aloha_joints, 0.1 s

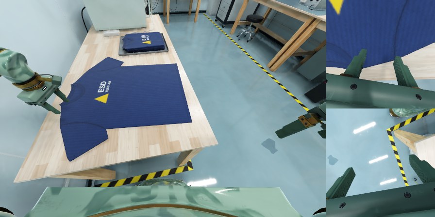R joints 35 127 -25 142 -87 80 -172, 282 -384 201, -2 0 -100, 0 100 0, 110. L joints 124 76 -124 102 -114 93 -100, 453 452 94, -1 -1 -100, -100 9 1, 55. Torso joints 260. Base. Head 0 56. Camera 170 0 483, 57 0 -82, 0 -100 0
[2.162, 1.333, -2.158, 1.776, -1.998, 1.627, -1.737, 0.50, 0.607, 2.220, -0.439, 2.472, -1.522, 1.389, -3.007, 1.00, 0.260, 0.000, 0.000, 0.000, 0.001, 0.969]

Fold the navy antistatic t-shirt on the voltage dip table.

[2.141, 1.344, -2.144, 1.640, -1.979, 1.621, -1.767, 0.50, 0.606, 2.221, -0.439, 2.472, -1.522, 1.389, -3.006, 1.00, 0.260, 0.000, 0.000, 0.000, 0.001, 0.969]
